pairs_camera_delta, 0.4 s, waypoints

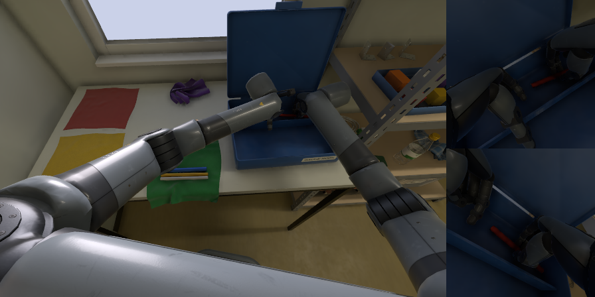R 307 -142 790, -2 53 85, -4 -85 53, 9, tips 17 33 123, 25 60 125, 6 58 124, -13 41 58. L 187 -129 772, 29 67 68, -3 72 -69, 54, tips 9 28 114, 24 -50 122, 6 -36 73, -12 -33 67. Base. Head 10 56. Camera 1397, 0 -56 -83

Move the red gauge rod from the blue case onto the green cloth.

R: position x=+0 y=+3 z=-2 rotation rx=+0.0 ry=-5.9 rz=-9.0 grip=-9 thumb thumb_x=+1 thumb_y=+6 thumb_z=-2 index index_x=+0 index_y=-3 index_z=-1 middle middle_x=+0 middle_y=-3 middle_z=-1 ring ring_x=+0 ring_y=+0 ring_z=+0 | L: position x=+0 y=+0 z=+0 rotation rx=-0.1 ry=+0.1 rz=+0.0 grip=-1 thumb thumb_x=+0 thumb_y=+1 thumb_z=+0 index index_x=+0 index_y=+0 index_z=+1 middle middle_x=+0 middle_y=+0 middle_z=+0 ring ring_x=+0 ring_y=-1 ring_z=-1
